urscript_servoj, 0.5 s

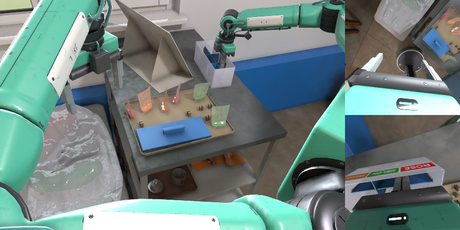R joints 92 57 -106 82 -87 76 -32, 644 -450 864, 0 0 -100, -83 55 0, 2. L joints 115 51 -91 104 -70 104 -125, 539 266 1159, 0 0 -100, 0 -100 0, 110. Torso joints 603. Base. Camera 127 510 1530, 46 -57 -68, -75 -66 5
servoj([1.6031, 0.9982, -1.8515, 1.4259, -1.5222, 1.3179, -0.5672]) # right
rq_move(251) # right
servoj([2.0002, 0.8910, -1.5843, 1.8093, -1.2281, 1.8139, -2.1826]) # left
rq_move(0) # left
set_torso([0.603])
set_base([0.000, 0.000, 0.0000])

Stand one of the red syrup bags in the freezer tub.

servoj([1.5939, 0.9947, -1.8523, 1.4204, -1.5234, 1.3116, -0.5685]) # right
rq_move(223) # right
set_base([0.000, 0.000, -0.0001])
